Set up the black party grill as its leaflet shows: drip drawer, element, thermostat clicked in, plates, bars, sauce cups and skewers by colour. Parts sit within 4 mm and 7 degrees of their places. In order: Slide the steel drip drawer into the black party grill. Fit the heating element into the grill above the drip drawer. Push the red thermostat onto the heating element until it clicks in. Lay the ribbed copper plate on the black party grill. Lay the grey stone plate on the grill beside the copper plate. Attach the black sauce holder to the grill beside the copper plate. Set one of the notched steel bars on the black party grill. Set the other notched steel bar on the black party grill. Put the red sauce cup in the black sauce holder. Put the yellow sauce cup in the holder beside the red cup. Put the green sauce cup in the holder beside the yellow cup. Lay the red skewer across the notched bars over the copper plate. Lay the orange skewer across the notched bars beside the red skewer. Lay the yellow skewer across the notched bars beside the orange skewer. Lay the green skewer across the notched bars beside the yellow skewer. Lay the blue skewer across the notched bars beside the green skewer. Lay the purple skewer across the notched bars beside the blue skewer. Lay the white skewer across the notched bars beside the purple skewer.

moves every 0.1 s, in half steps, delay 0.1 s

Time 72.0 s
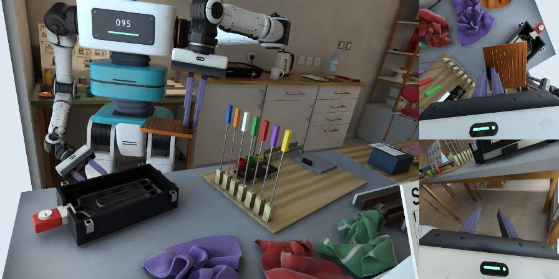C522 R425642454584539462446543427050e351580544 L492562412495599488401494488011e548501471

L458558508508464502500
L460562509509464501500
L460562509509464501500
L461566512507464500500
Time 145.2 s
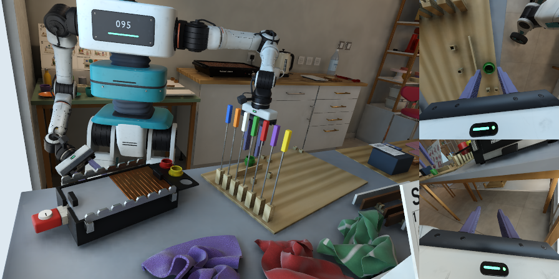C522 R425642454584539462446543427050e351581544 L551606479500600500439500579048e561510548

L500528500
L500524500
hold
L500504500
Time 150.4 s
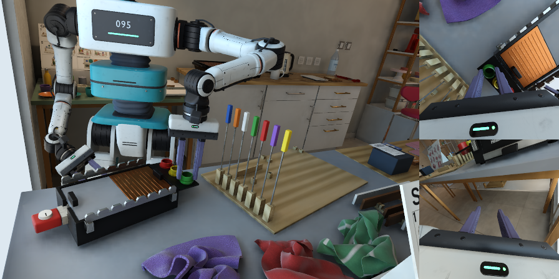C522 R425642454584539462447543427050e351581544 L495601417496600497402496482034e549516471

hold
hold
hold
hold
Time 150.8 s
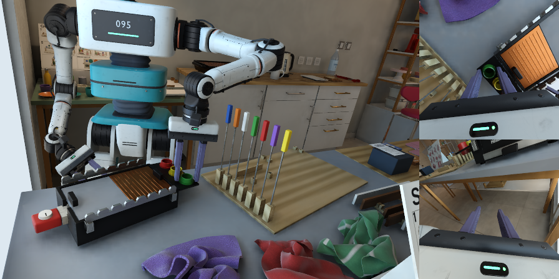C522 R425642454584539462447543427050e351581544 L495602417496600497402496482045e549517471

hold
L500478500
L499454502499498502500
L495434509502490508500
L493424517507482516500
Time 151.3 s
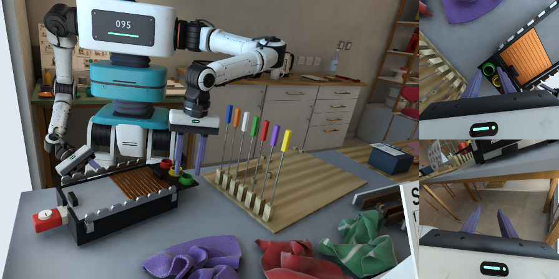C522 R425642454584539462447543427050e351581544 L494593418494600497403493479045e551514473

L491424523509478519500
L492430525510474522500
L495438527512472523500
L498442531511474525477
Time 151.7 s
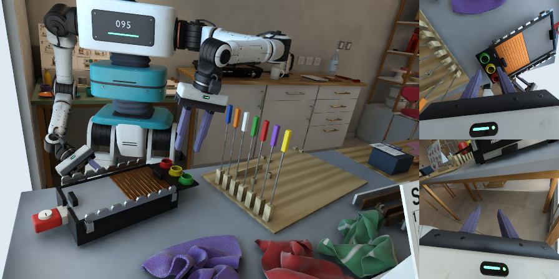C522 R425642454584539462447543427050e351581544 L493578424478597501411480460045e556511481

L501444533509474524500
L504444533510474522500
L509446536512474523500
L516448540511472525500
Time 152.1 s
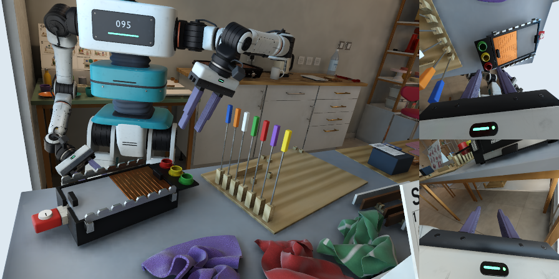C522 R425642454584539462447543427050e351581544 L494565431460592502426469441045e561510493

L524450542509472524500
L529452545509474524500
L537454547511476525500
L545456545511474525500
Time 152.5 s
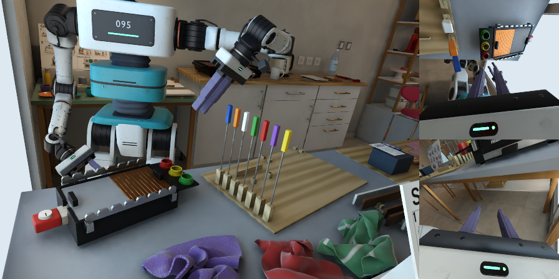C522 R425642454584539462447543427050e351581544 L499555440445584498444462426022e565510507

L552462542509474524500
L555468540509476524500
L558474532511476525500e495508571
L560480524511474525500e490512559
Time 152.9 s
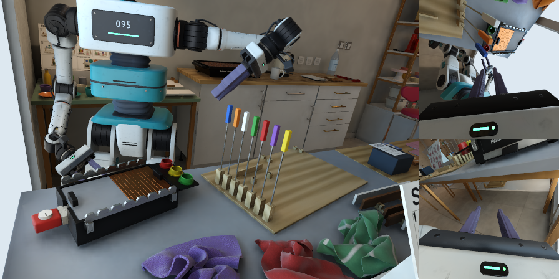C522 R425642454584539462447543427050e351581544 L513547450430571489471459414022e565511531

Re499502502 L559486514509474524500e491510546
L555492505508476526500
L554498495510476527500
L553504485511476525500
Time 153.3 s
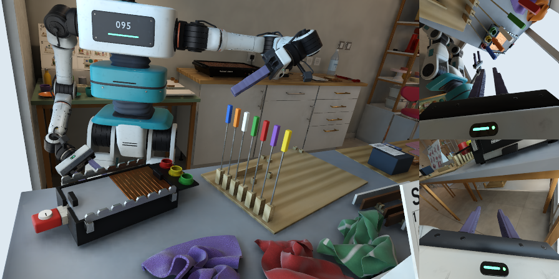C522 R425642454584539462447543427050e351581545 L525544451420556479497462408022e564512539

L551506477509474524500
L547510472509474524500
L544512465509476524500
L542514460511476525500
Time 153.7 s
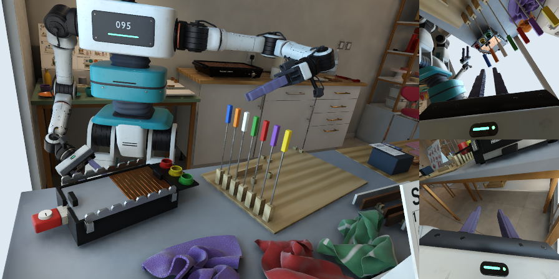C522 R425642454584539462447543427050e351581545 L535546446416544468519469407022e564512538

L541516454511474525500
L538518451509474524500
L536520447509474524500
L534522443511474525500
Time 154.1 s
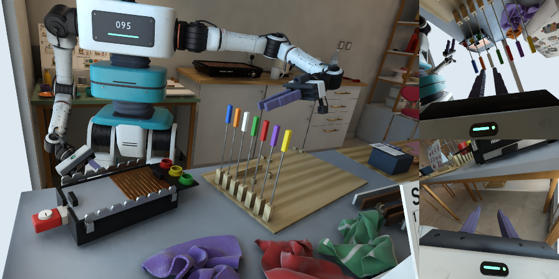C522 R425642454584539462446543427050e351581545 L545550434417529453544484412022e565512530

L527524442511476525500
L520522440508478521500
L505518447507482516500
L493514461504488509500
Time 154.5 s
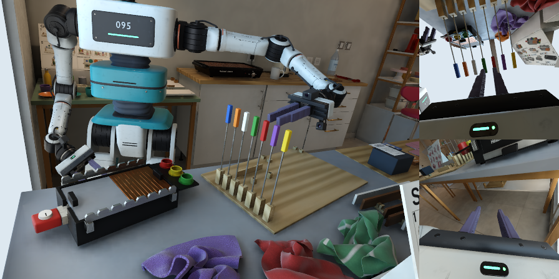C522 R425642454584539462446543427050e351581545 L549554423420519443558497419022e566513522

L493508480
hold
L500500500500500500500
hold
L497500498
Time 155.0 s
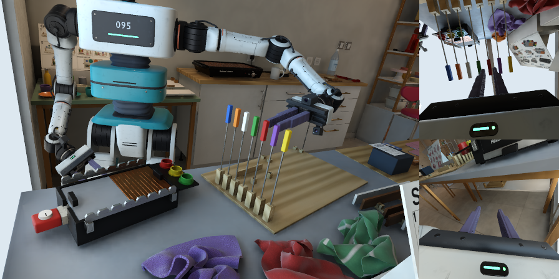C522 R425642454584539462447543427050e351581545 L548556419422518440561500421022e566514519

L489500491
L479502481502502501500
L475504476
L474506478
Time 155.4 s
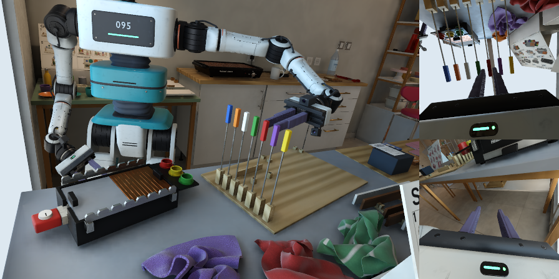C522 R425642454584539462446543427050e351581545 L544556416421518441560501420022e566514517

L476504481
L480504486
L489502491
hold
